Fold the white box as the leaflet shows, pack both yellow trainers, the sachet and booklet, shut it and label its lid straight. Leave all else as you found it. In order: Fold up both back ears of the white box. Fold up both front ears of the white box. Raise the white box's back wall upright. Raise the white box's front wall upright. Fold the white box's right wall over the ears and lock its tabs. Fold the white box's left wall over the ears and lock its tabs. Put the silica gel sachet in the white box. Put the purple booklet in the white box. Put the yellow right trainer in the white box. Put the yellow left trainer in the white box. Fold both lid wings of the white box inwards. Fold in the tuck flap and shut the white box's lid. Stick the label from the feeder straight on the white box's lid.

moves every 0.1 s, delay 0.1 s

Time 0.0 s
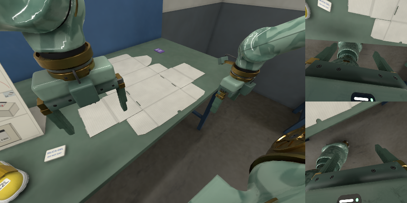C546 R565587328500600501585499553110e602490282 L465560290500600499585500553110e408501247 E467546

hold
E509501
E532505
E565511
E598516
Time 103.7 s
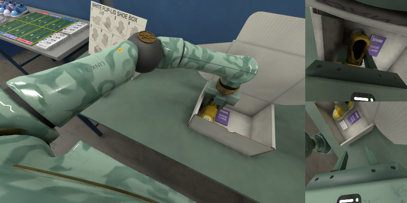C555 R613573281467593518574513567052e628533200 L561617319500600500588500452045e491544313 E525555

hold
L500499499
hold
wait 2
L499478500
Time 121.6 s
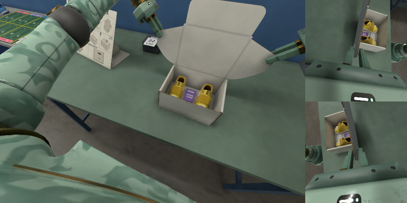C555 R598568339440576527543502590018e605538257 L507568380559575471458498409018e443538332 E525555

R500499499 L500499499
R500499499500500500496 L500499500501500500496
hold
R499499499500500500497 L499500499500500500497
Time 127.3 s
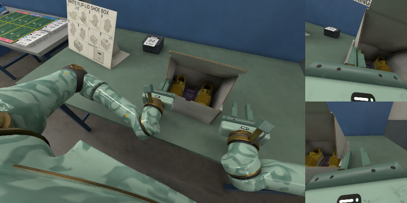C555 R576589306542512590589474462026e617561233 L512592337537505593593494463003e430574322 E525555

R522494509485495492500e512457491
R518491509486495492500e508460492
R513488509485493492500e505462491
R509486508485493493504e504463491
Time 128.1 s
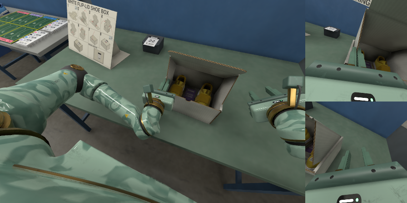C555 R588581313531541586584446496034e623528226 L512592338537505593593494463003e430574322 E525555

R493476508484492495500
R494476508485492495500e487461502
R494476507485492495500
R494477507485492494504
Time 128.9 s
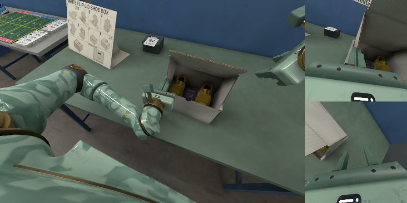C555 R582559320519575564569443545047e611498229 L512592337537505593593494463002e430574322 E525555

R472485507486490495500
R462488508487489495505
R454492508488489495500
R451495507489490495505
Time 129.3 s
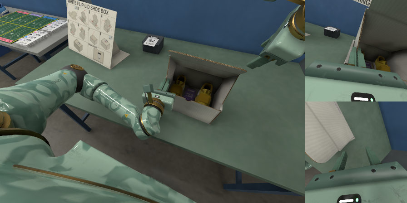C555 R569553324517585550557450566057e600491238 L512592337537505593593494463002e430574322 E525555

R450496506489490495500
R451497506489490495500
R465504500493493497500
R483512492e490498505
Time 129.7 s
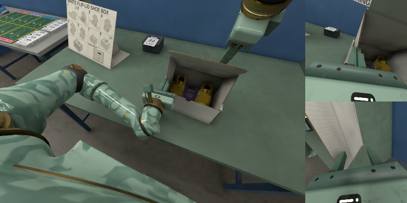C555 R551551327517591539543458580062e584488252 L512592337537505593593494463002e430574322 E525555

R495519488
R497524488500500501500
R498528494
R501530499
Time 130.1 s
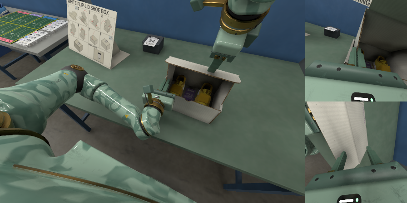C555 R543558324517592536539461583061e582488254 L512592337537505593593494463003e430574322 E525555

R503528503
R504524506
R505520509
R507517512500500500494
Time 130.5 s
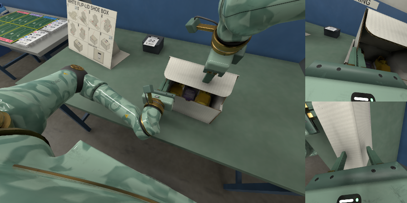C555 R543569325516592535539461583062e582493257 L512592337537505593593494463002e430574322 E525555

R507513512
R507510511
R505508509501500500494
R504506506
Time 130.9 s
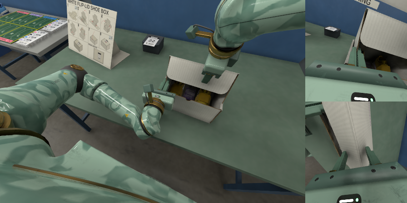C555 R545574329516592535539462584056e583498261 L512592338537506593593494464003e430574322 E525555

R503505504501500500494
R503505503501501500500
R503505502
L500499498500501499520
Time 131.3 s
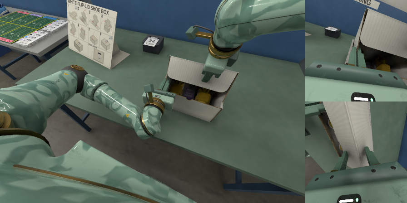C555 R546575330516592535538462584051e583499262 L512592338536505593593494464003e431575322 E525555

hold
R503505502501501500504
R502502501501501500504
L500500498
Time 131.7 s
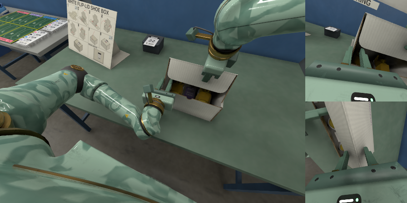C555 R546576331516592536539461583042e583499261 L512592338537505593593493464023e430575322 E525555

R501501500 L494499486
R501502500 L486498472500500501500e490520486
R500506497504501498500 L478497481504500505500e482512489
R499512494509501495500 L473498501509499509500e476493499
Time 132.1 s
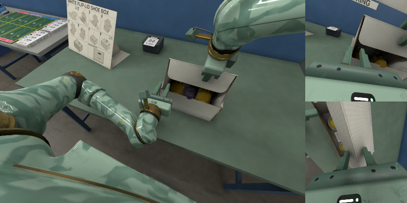C555 R546576331517592536539460583042e583499262 L507592330537505593593495463023e428579319 E525555

R498516492512500494500 L476498514507501512500
R497516492513500495500e487493502 L483497519503503513503
R498517492512500495500 L488497522500504515500
R498516493512500494500 L491497522498505515500
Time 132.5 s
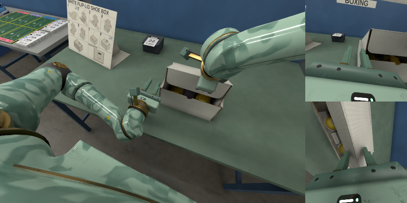C555 R545583327524582552535442574042e579497262 L498591337539504592591515461026e418571321 E525555

R498517494512500494500 L492497522497505515500
R498516495512500495500 L491496523497505515503
R498511496504500499500 L491496523497505515500e483462501
R498505496495500503510 L492496522497505515500e485465499
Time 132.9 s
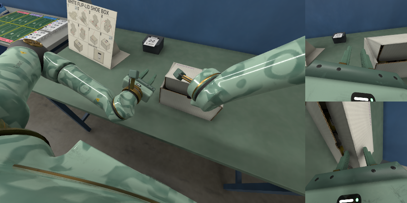C555 R544590325530570565529428563042e572499266 L494589347544517588582533453029e410554324 E525555

R498501496491500504508 L492496522498505515500e484472495
R498500496489500505500 L492496522498505515500e482480492
R498503494487501506500 L494497514498503510500
R497506491485501507514 L498498504499501503503
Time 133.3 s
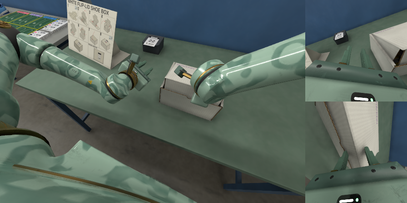C555 R543591323525580554534440572051e575499265 L491588356545530584569548446029e403542322 E525555

R495509489483500507500 L500500500
R495511489483500508513 L500500500500500500500
R495513490483500508500
R497513493484500507500
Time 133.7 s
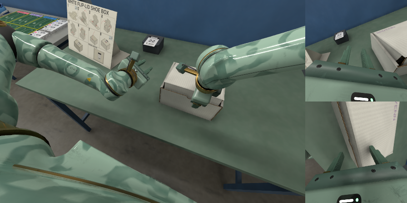C555 R541595319516593533540464584078e579502265 L491588357545531584568549446032e401541322 E525555

R498513496487500506500
R499513498491500505500
R499510499495500503500
R500505500
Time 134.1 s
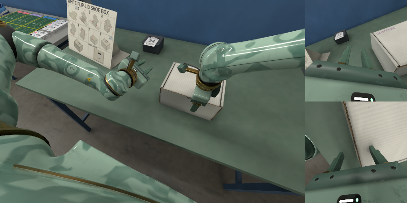C555 R540601318507598516542482589078e583510267 L491588357545531584568549446032e401541322 E525555

R500503500
hold
hold
R502484500 L497502517505502506497
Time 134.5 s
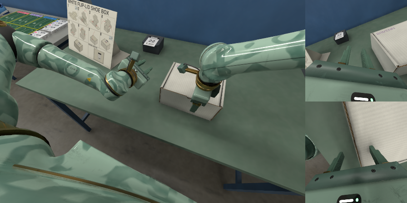C555 R540601318507598516542482589078e583510267 L491588357545531584568549446032e401541322 E525555

R507466502499499500481 L493505534509503512500e497501498
R519466508499499501500 L491506540511503514500e496503498
R532478513499499502479 L490506539511503514500e501502500
R541485517499499503500 L491506540511503515500e503498502
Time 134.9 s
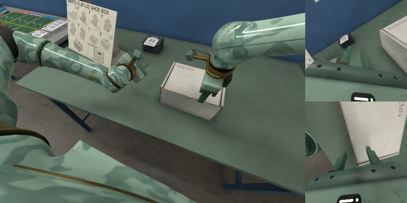C555 R546589320506599515541484590045e586506263 L488590371544527586557566451029e401541321 E525555

R544488518499499503480 L491506540511503515500e506501503
R544489517499499503500 L491506539511503514500e506505503
R543489517499499503480 L490506539511503514500e506508503
R544490518499499502500 L490507539511503515500
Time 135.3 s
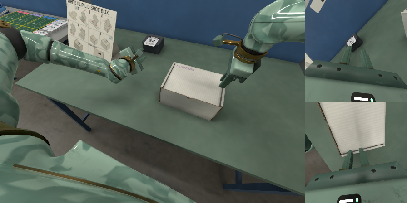C555 R563585326501599514541487590020e596510258 L485593386543522588540582459029e402541322 E525555

R541490517499499502500 L491507539511503514497
R525493510 L493507538511503514497
R508497503 L495508537511503514497e517512507
R500499500 L498512539511502513497
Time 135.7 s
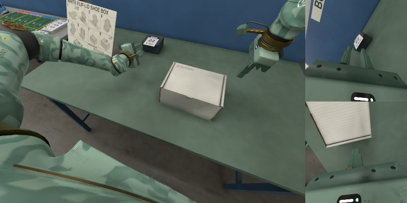C555 R579581333497599512540490591000e599514257 L481596403543517589520594473029e407544324 E525555

L503517540509502512500
L511523540508502511497
L515525536507502509500
L511516521504501506500
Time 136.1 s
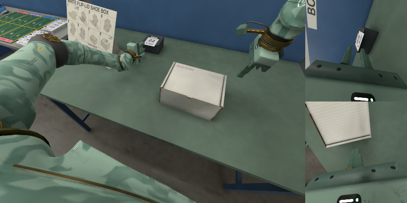C555 R579581333498599512540489591000e599514257 L484605423544511589499599488026e421553328 E525555

L504505506
hold
hold
hold
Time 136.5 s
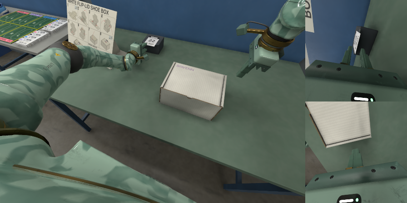C555 R579581333498599512540489591000e600514257 L486607427544510589495599491026e430558329 E525555

hold
hold
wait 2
L505500508500500500496
L509502517
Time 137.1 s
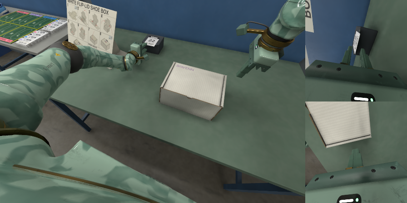C555 R579581333498599512540489591000e599514257 L486608427544511589495599490026e430558329 E525555

L509504521500499500496
L508503519e548522491
L505500511e535516491
L503496503e514506496
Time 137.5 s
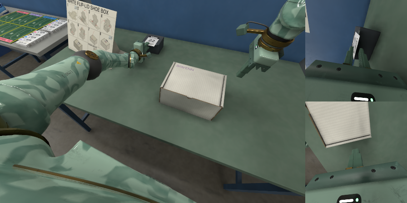C555 R579581333498599512540489591000e599514257 L490610434544511589495599490018e446566326 E525555

Le503502499
hold
hold
L500499500500500500496
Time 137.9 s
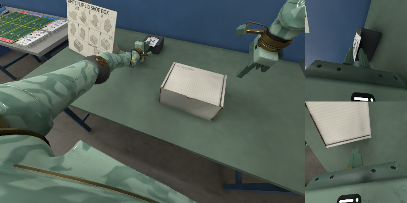C555 R579581333498599512540489591000e599514257 L491609436544511589496599490018e450568325 E525555

hold
L500499499500500500496
hold
L499499500501500500497
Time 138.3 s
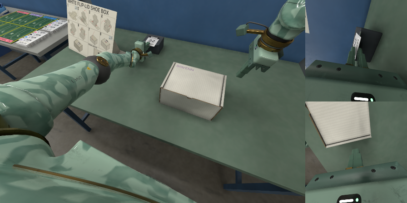C555 R579581333498599512540489591000e599514257 L491609436544511589496599490009e450567325 E525555

hold
hold
hold
L499500498499500500497
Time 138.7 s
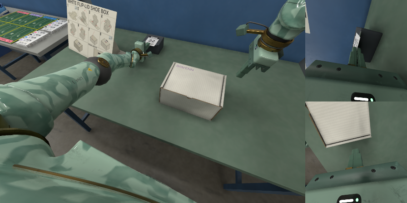C555 R579581333498599512540489591000e599514258 L491609436544510589496600491001e451568325 E525555

L496499492
L493496483500500500500
L492488478
L492478477
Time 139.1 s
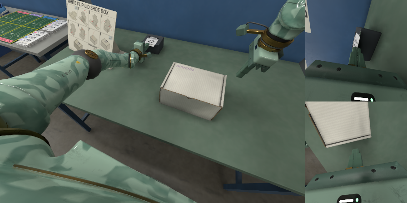C555 R579581333498599512540490591000e599514257 L489609433544510589496599491000e440562328 E525555

L493470476
L493467478e464469499
L495477486
hold
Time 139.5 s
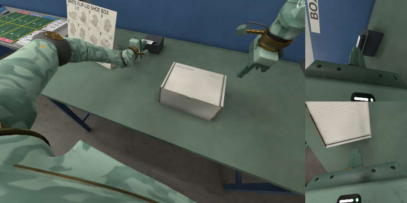C555 R579581333498599512540490591000e599514257 L486597423543510590496599491000e423550329 E525555

L501498499
hold
L502497497
L509486484
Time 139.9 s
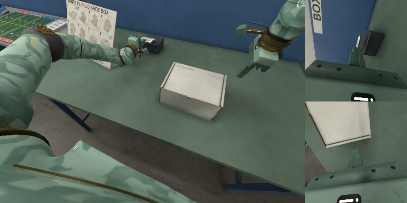C555 R579581333498599512540490591000e599514257 L485595421543510589496599491000e421548329 E525555

L518475471
L522470465
L523471463e494481499
L524474462e498483500
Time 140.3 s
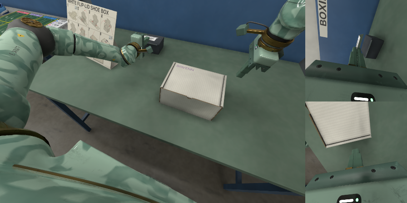C555 R579581333498599512540490591000e599514257 L490588413543510589496599490000e416542328 E525555

L524479462e502489501
L525485460500501500500
L527489459499501500500
L528494457498501501500
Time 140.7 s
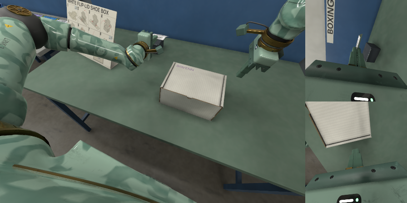C555 R579581333498599512540490591000e599514257 L502578394544511589495599490000e416537328 E525555

L528498456498501501500e518502505
L527500457e522505505
L528500456498501500500e525508505
L528500456e527510505
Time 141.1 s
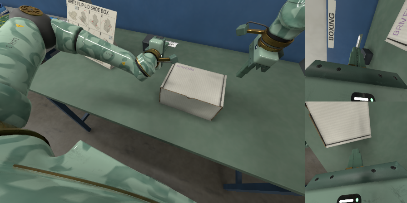C555 R579581333498599512540490591000e599514257 L514577376545514589494599488000e424539330 E525555

L528501457498501501500e530512504
L528500457e533515502
L527499456498501500500e534517500
L527499456498501500500e536519498
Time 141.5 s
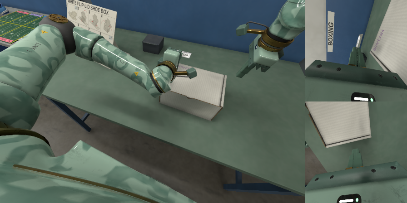C555 R579581333498599512540490591000e599514257 L526577357546517587493599485000e436544332 E525555

L528500457499501501500e538521495
L528500457499501500500e539523492
L525500460498501500500e537523489
L515500475
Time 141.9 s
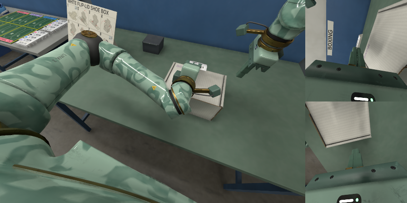C555 R579581333498599512540489591000e599514257 L538577337547519586492598482000e453553329 E525555

L505499492
hold
hold
hold
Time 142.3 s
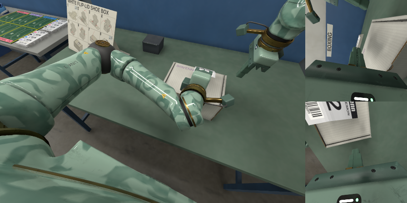C555 R579581333498599512540489591000e599514257 L542577331547521586492598481000e459557327 E525555

hold
hold
hold
L499499499
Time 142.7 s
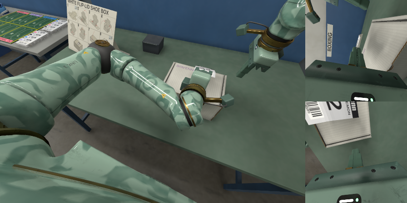C555 R579581333498599512540489591000e599514257 L542577331547520586492598481000e459557327 E525555

hold
L499500500
hold
R491502504 L500509501
R476507513e481502516 L501525502
R464511520 L501532502
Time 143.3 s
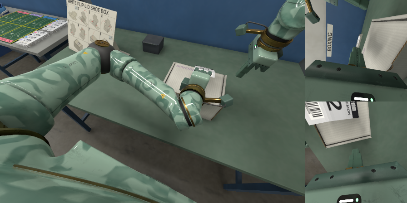C555 R578581334498599512540489591000e598515259 L542578332547520586492598481000e458558327 E525555

R461512522 L499527500e503510496
R461512521 L499522498e503508496
R463511521 L499520496e502509496
R469517517 L498516497e501508497
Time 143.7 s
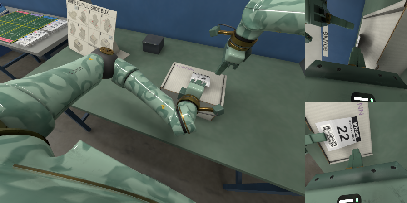C555 R562587343498599512540490591000e585518269 L542591332547520586492598481000e459562326 E525555

R478526511 Le501504498
R488527506 L500501499
R496519502
R500510500
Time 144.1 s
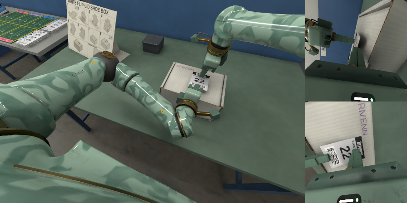C555 R552596349498599512540490591000e575526275 L542595331547520586492598481000e459564325 E525555

R500506500
hold
hold
L500499499500500499512
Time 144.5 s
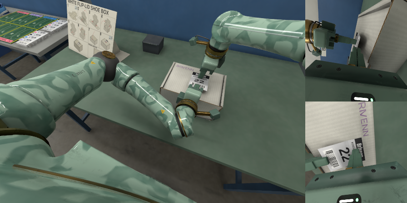C555 R552598349498599512540489591000e575527275 L542595331547520586491598481000e460564325 E525555

hold
hold
hold
L494499498
